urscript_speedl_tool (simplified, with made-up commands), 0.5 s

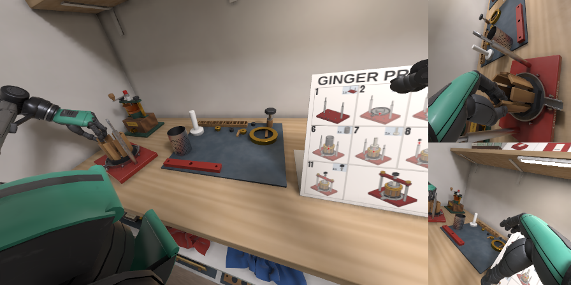R 192 95 100, -48 77 42, -13 -54 83, 96, tips 15 -12 123, 21 106 124, 4 106 125, -13 107 122, -28 104 102. L -498 231 466, -5 96 26, -98 1 -21, 3, tips 15 -37 124, 24 -55 126, 6 -55 125, -10 -42 56, -22 -42 50. Base. Head 46 26. Camera 367, -10 57 81, 99 17 0

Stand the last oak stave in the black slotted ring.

right: speedl(in_tool([0.000, 0.000, 0.000, 0.00, 0.00, 0.00]), a=5)
right: rq_move(0)
right: set_thumb([0.000, 0.000, 0.000])
right: set_index([0.000, 0.000, 0.000])
right: set_middle([0.000, 0.000, 0.000])
right: set_ring([0.000, 0.000, 0.000])
right: set_little([0.000, 0.000, 0.000])
left: speedl(in_tool([0.000, 0.003, 0.006, 0.03, 0.00, -0.01]), a=5)
left: rq_move(255)
left: set_thumb([0.000, 0.000, 0.000])
left: set_index([0.000, 0.000, 0.000])
left: set_middle([0.000, 0.000, 0.000])
left: set_ring([0.000, 0.000, 0.000])
left: set_little([0.000, 0.000, 0.000])
set_base([0.000, 0.000, 0.000])
set_head([0.00, 0.00])
